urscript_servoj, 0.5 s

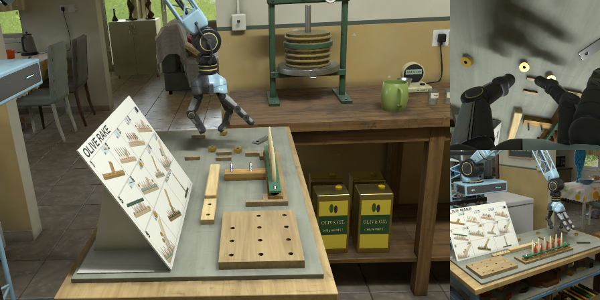R joints -27 50 -6 99 9 32 5, 692 272 101, 0 0 -100, 98 19 0, 39, tips 0 -32 175, 30 124 158, 0 30 178, -30 125 156. Torso joints 676. Base. Camera 835 -1228 565, -6 94 -34, 100 5 -5
servoj([-0.4783, 0.8659, -0.0995, 1.7257, 0.1485, 0.5535, 0.0937])
rq_move(190)
set_thumb([0.000, -0.032, 0.175])
set_index([0.030, 0.124, 0.158])
set_middle([0.000, 0.030, 0.178])
set_ring([-0.030, 0.125, 0.156])
set_torso([0.676])
set_base([0.000, 0.000, 0.0000])

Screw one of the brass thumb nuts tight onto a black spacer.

servoj([-0.4745, 0.9008, -0.0929, 1.7183, 0.1517, 0.5244, 0.0921])
set_index([0.030, 0.125, 0.157])
set_ring([-0.030, 0.124, 0.157])
set_base([0.000, 0.000, 0.0001])
